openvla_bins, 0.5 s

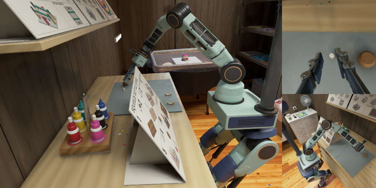R -96 -99 1257, -55 82 14, -31 -36 88, 30. Base. Camera 1342, -7 -91 -40

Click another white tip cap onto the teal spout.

127 133 132 128 130 129 56 128 128 128
